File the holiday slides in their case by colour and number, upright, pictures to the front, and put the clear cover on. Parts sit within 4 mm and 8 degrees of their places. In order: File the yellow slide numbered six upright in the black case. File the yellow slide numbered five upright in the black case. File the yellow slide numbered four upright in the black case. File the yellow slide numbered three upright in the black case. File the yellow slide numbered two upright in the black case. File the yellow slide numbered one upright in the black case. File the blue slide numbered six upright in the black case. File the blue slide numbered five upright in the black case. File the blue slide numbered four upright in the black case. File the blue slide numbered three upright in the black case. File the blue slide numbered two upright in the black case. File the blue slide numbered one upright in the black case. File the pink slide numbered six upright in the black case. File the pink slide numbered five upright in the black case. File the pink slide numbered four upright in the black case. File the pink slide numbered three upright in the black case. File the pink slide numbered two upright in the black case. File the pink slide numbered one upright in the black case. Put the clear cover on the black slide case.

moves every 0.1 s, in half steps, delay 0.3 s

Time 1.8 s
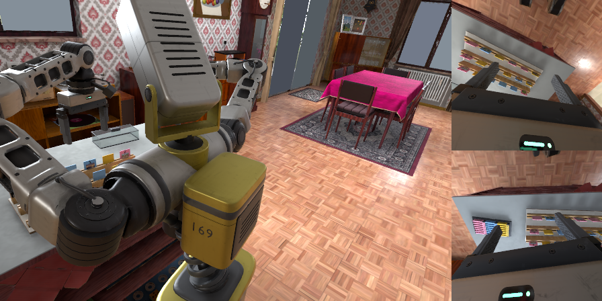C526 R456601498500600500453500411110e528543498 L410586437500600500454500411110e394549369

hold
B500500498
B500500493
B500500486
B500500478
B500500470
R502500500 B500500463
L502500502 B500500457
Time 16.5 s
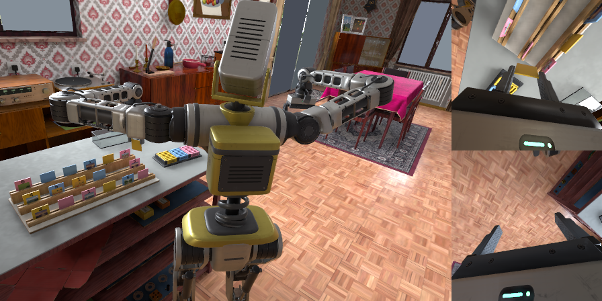C526 R588601542500600500402500482110e632543485 L419631525504600499406504535047e387574461

L514500524500538498500e511494531
L514500524498538498500
L516500524500538500500
L515502522500538500500
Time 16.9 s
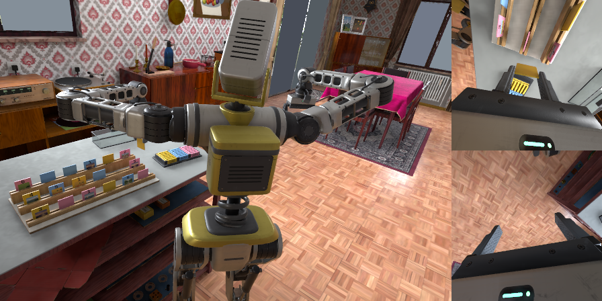C526 R588601542500600500402500482110e632543485 L422631530504600497422505563047e388575467

L513500522500538500500
L513500522498538498500
L515500522498538498500
L515500522498538500500
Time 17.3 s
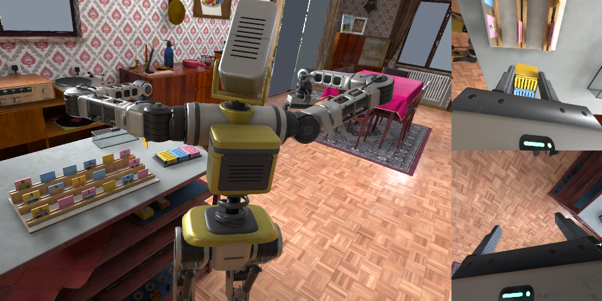C526 R588602542500600500402500482110e632542485 L426631535504600495444506582047e391574473

L514500524500538500500
L514500524500538500500
L513500522500538500500e516494528
L513502522498540500500e518492528
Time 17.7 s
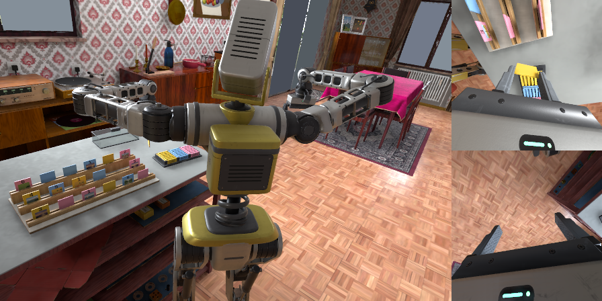C526 R588601542500600500402500482110e632542485 L429631540502600492469508595047e394575480

L513502522498538500500
L514502524500538500500
L513504522500538500500
L513506522498538500500
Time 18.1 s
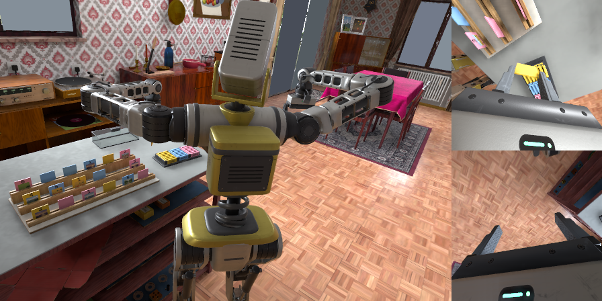C526 R588602542500600500402500482110e632543485 L431631544501600492494508599047e398574486

L513506522498538500500
L514506524500538502500
L514508524500538502500
L513510522498538500500
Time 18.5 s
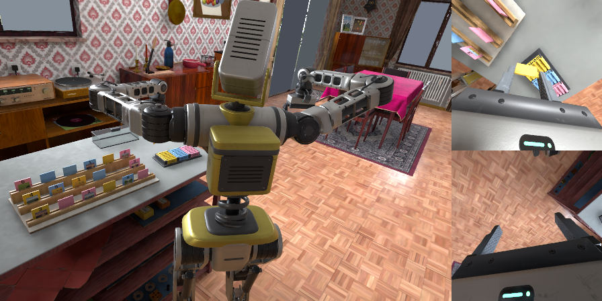C526 R588601542500600500402500482110e632543485 L435632550498600491526510596047e403574491

L513512520498538500500
L513518522500538500500
L514524524500538502500
L513536522500528502500e523508519
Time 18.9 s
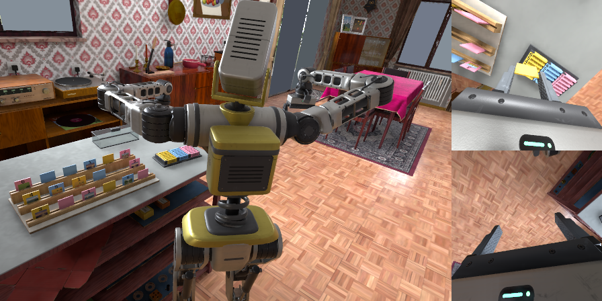C526 R588601542500600500402500482110e632543485 L438634555494599491552511585047e407575496

L511546519500518500500
L506544511
L503538504500502500500
L500528500
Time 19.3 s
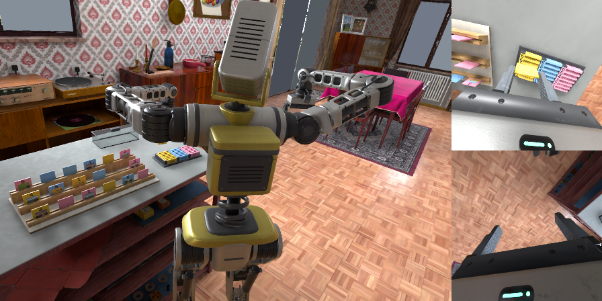C526 R588601542500600500402500482110e632543485 L441639560491599492572512568047e412577500

L500522500
L500512500
L500506500
hold
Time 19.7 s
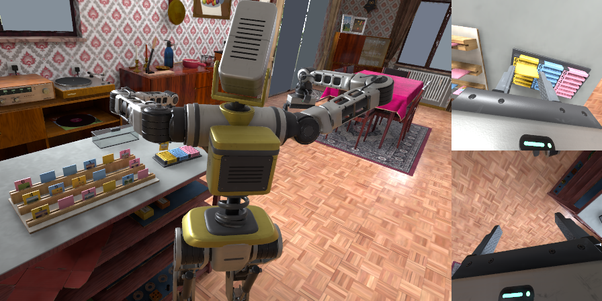C526 R588601542500600500402500482110e632543485 L441647561491599492575512565047e415581502

hold
hold
hold
L500500502
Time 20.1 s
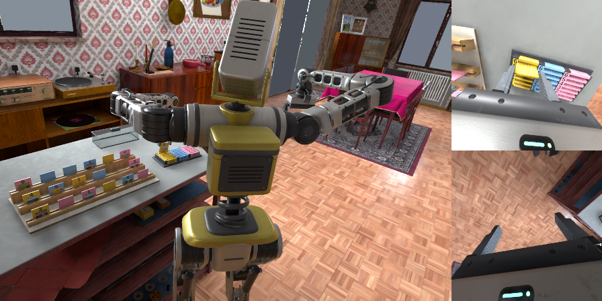C526 R588601542500600500402500482110e632543485 L441649561491599492575512565047e415582502

L500502502
L500506502
L502510502
L504510501
L504510501
L500510500
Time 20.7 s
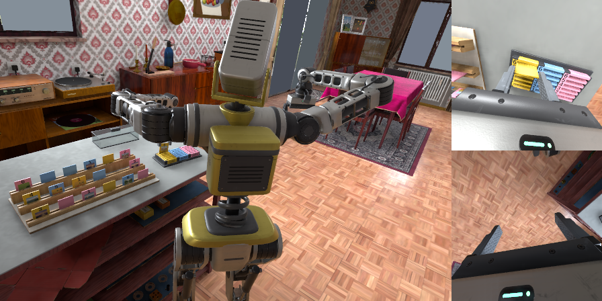C526 R588601542500600500402500482110e632543485 L441650562491599492575512565047e415582502

L500510500504500497500
L498510498505498493500
L498510498507500491500
L498510498507500491500
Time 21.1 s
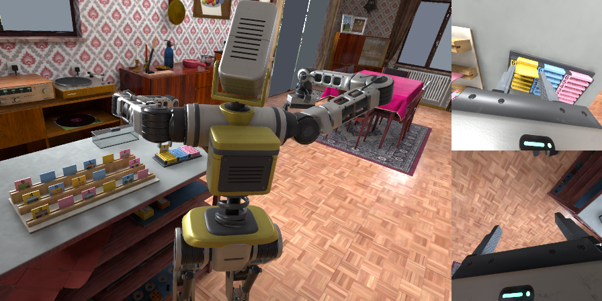C526 R587601542500600500402500482110e632543485 L442652562491599492575512565047e416583502

L500510498507500493500
L500510498507500493500
L500508498505500493500
hold
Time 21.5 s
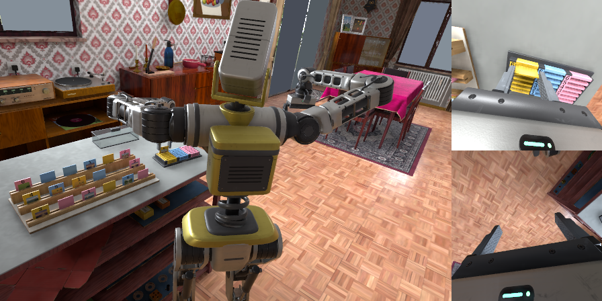C526 R588601542500600500402500482110e632543485 L441654561497600497575504566047e412585500

L500506500
hold
hold
L500498500
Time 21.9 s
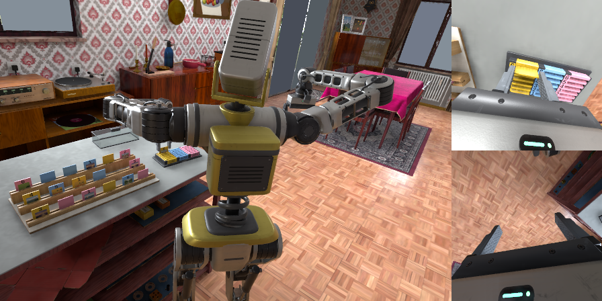C526 R588601542500600500402500482110e632543485 L441655561500600500575500566047e410585497

L500490500498500500500
L500478498495500507500
L500470498490500512500
L502478500488500512500
L503490504492500511500
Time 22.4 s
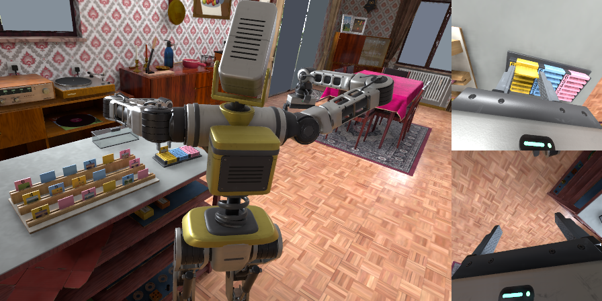C526 R587602542500600500402500482110e632543485 L441654561500600500575500566047e410585497

L503496504495500507500
L502498502498500502500
hold
hold
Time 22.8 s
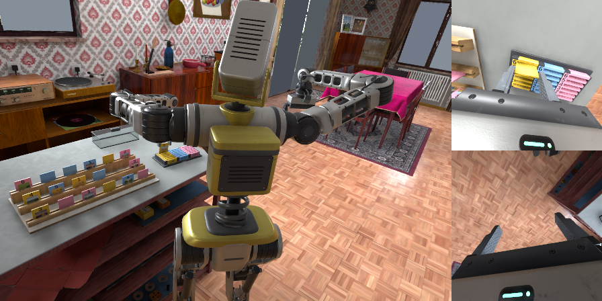C526 R588601542500600500402500482110e632543485 L441650561491599493574512566047e414583501

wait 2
L500502500
L500506502
L503508504
L503510504
L502510502502500498500
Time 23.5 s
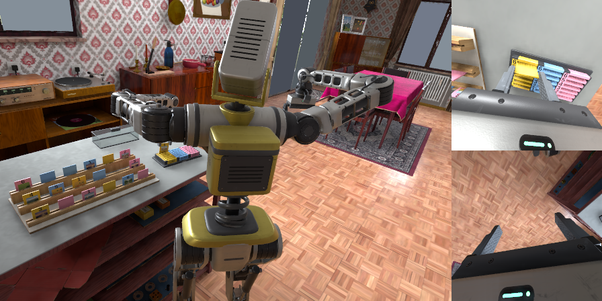C526 R588601542500600500402500482110e632543485 L442650561491599492574512566047e415583502

L500512500503498495500
L500510498505500493500
L500510498507500493500e482498484
L500510498509500493500
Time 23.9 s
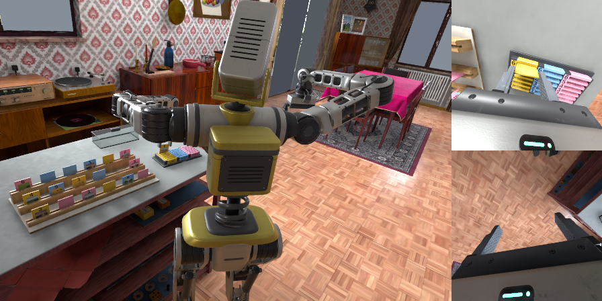C526 R587601542500600500402500482110e632543485 L442651562491599492574513566047e416584502

L498510500507500493500
L498512500507500491500
L500508500505500493500
L500506500
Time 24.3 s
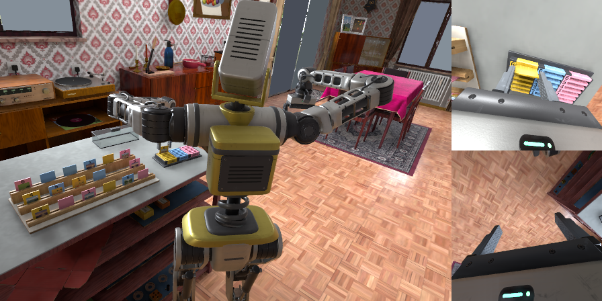C526 R587601542500600500402500482110e632543485 L441654561496600497574505567047e412584500

hold
hold
L500500500
hold
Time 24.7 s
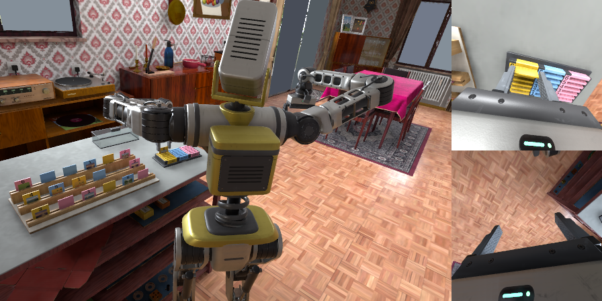C526 R588601542500600500402500482110e632543485 L441655561500600500575500567047e410585498

hold
hold
L500500500500500500510
L500500500500500500506
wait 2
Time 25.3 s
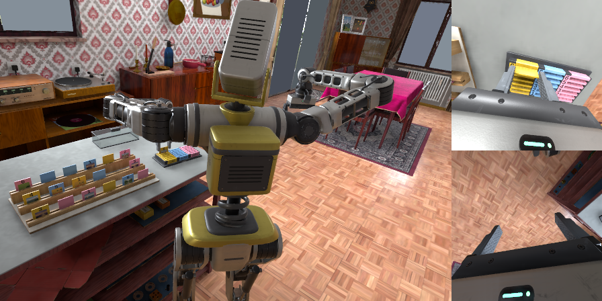C526 R588601542500600500402500482110e632543485 L441655561500600500575500567047e410585497

L500498500
L500486500
L498470498
L493452493
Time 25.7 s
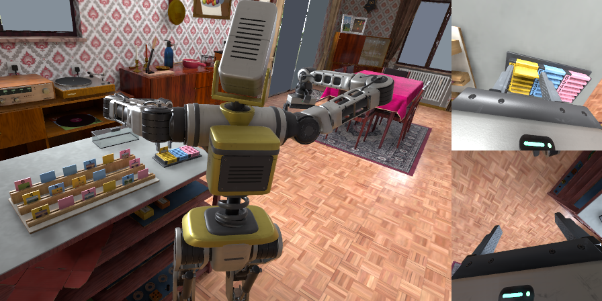C526 R588601542500600500402500482110e632543485 L441655561500600500575500567053e410585497

L479444483
L456446462500498500500
L435456443500496500509
L426470434500496500500
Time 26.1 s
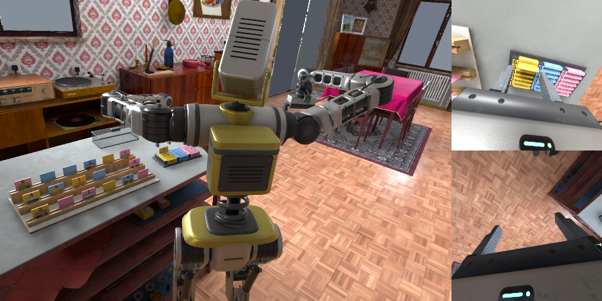C526 R588601542500600500402500482110e632543485 L440649560500600500575500567053e409582497

L423482430500496500500e446482421
L421490429498494498500
L421494429498494498500
L421496431500496500500
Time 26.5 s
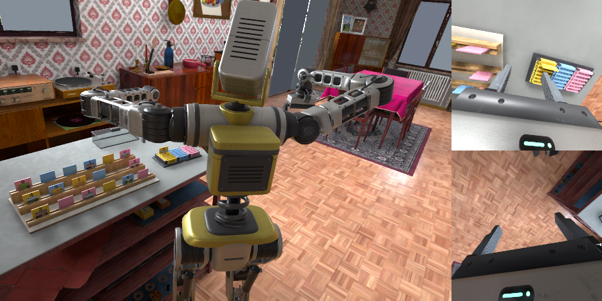C526 R587601542500600500402500482110e632543485 L426639548500600501573500568062e397578484

L419496431500496500500
L419500429498496500500
L423506430498496500500
L433514441500496500500
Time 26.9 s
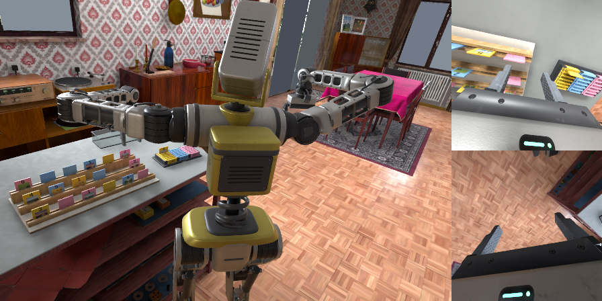C526 R587601542500600500402500482110e632543485 L411638535500600501571499571062e388576466

L449520455
L472524474
L491522491
hold
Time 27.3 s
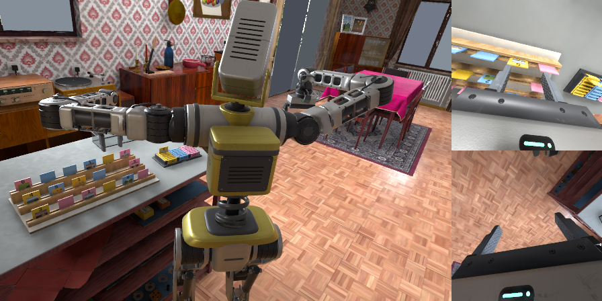C526 R588601542500600500402500482110e632543485 L393639519501600501568499573062e385576449

L500504502
hold
hold
L498514500
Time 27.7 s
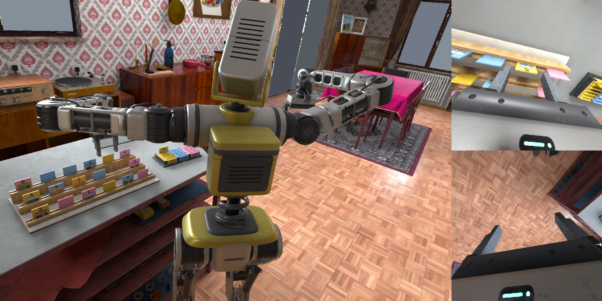C526 R588601542500600500402500482110e632543485 L391643517501600500568499573062e384576446

L496528503500500502500
L496532503
L500528500
L500516500
hold
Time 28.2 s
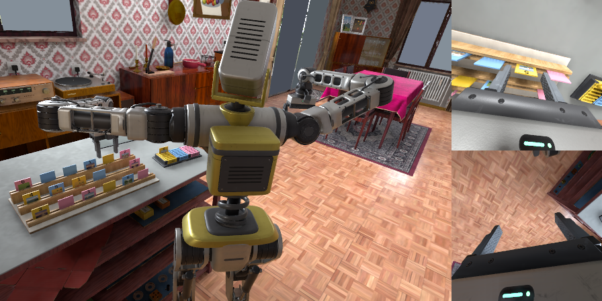C526 R588601542500600500402500482110e632543485 L390646517500600500568500573062e384577447

hold
L500500500500500500482
hold
hold
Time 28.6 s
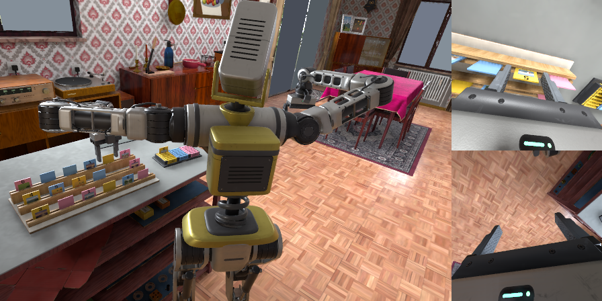C526 R588601542500600500402500482110e632543485 L390650517500600500568500573062e385578447

hold
hold
L500500500500500500495
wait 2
L500484500
L502466500
L505446503500498500500
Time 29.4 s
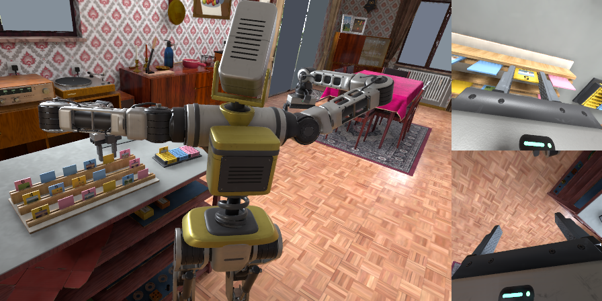C526 R588601542500600500402500482110e632543485 L390650518500600500568500573047e385578447

L511438508498492500500
L520448515500480500500e498486514
L527466522500470498500
L527482522502464498500
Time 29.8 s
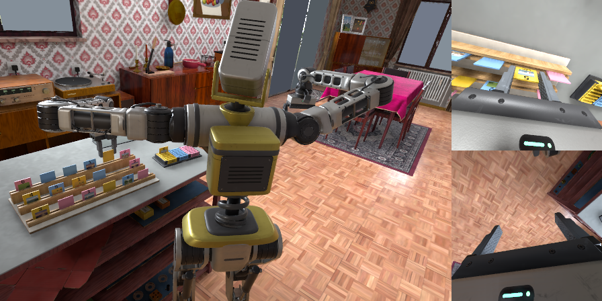C526 R588601542500600500402500482110e632543485 L391643518500600501568500574047e384577446

L523490519502462500500
L521492517502462500500
L523492517502464498500
L523494517502464498500
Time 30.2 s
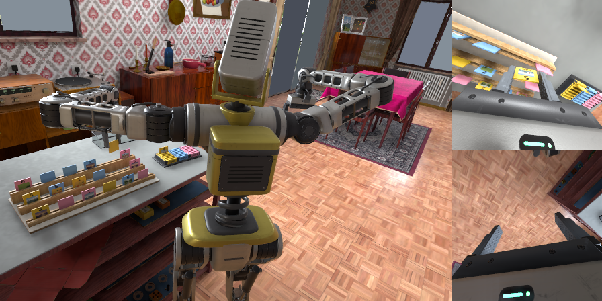C526 R588601542500600500402500482110e632543485 L396635522500600501552499586047e385575450

L523496517500462500500
L521498517500462500500
L523498517502462500500
L523498517502462500500
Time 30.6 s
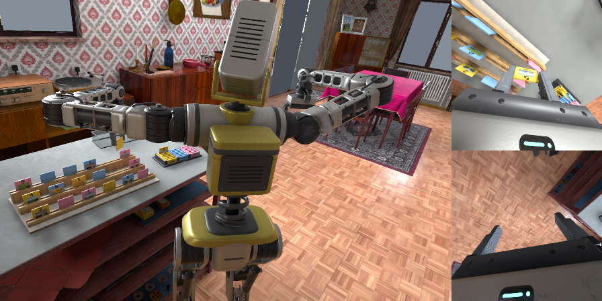C526 R588601542500600500402500482110e632543485 L401633525501600502526498596047e385575454

L523498519502462500500
L521498517502462500500
L521498517502462500500
L523498517502462502500e505494523
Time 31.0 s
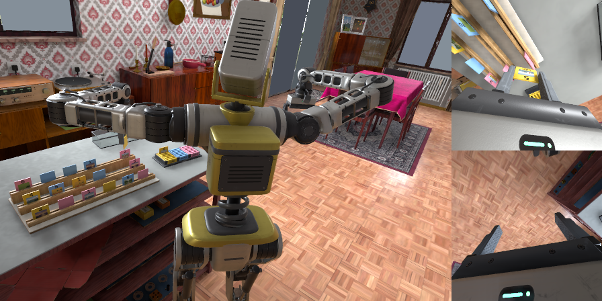C526 R588601542500600500402500482110e632543485 L405632529500600503498497600047e386575458

L523500517502462502500
L523500517502462500500
L521500517500462500500
L521500517500462500500
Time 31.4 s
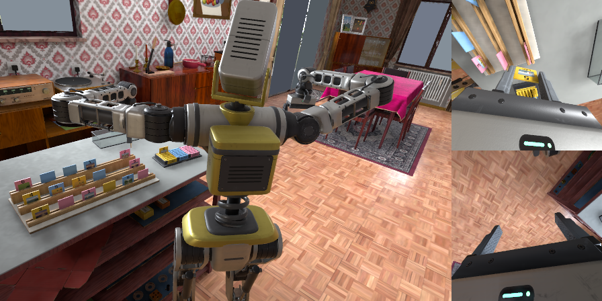C526 R587601542500600500402500482110e632543485 L410632533498600504470496595047e387575463

L523500517502464500500
L521500517502462502500
L521500517502462502500
L521500517500462502500
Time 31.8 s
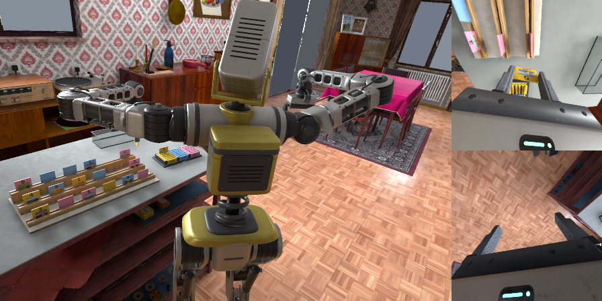C526 R588601542500600500402500482110e632543485 L415632536497600504444495583047e389575468

L523500517500462500500
L523500517502462500500e512494527
L521500517502462502500
L521500517500462502500
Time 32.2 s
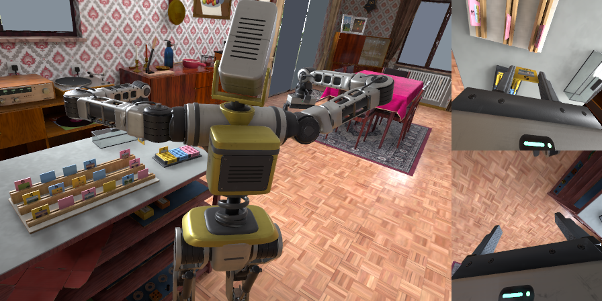C526 R588601542500600500402500482110e632543485 L419632540495600504423493564047e391576473

L523500517500464502500
L523502517500464502500
L520502515500462502500
L520502515500462502500
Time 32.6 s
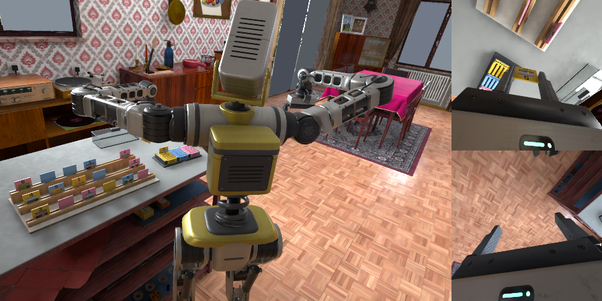C526 R588601542500600500402500482110e632543485 L424632543493600503410492543047e394575479

L523502517500462502500
L523504517500462500500
L521504517500462500500
L520504515500462502500e517496522
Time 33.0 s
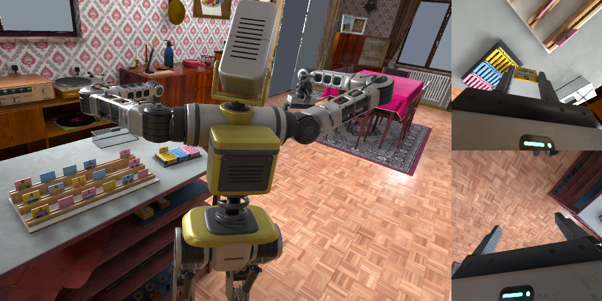C526 R588601542500600500402500482110e632543485 L429632547491600501401491513047e397576485

L522506515500462502500
L523506517500464502500
L522508515500464502500
L520510515500462502500
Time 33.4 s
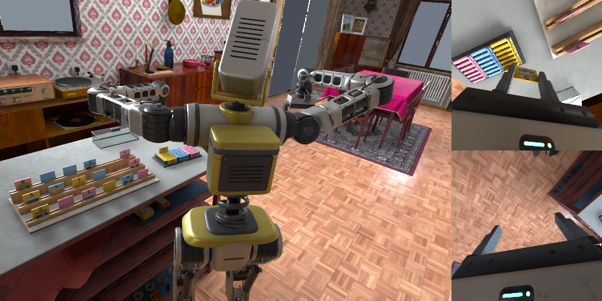C526 R587601542500600500402500482110e632543485 L434633551490599498402490484047e402576490

L520512515500462500500
L522518515500462500500
L524526515500464502500
L520538515500474502500
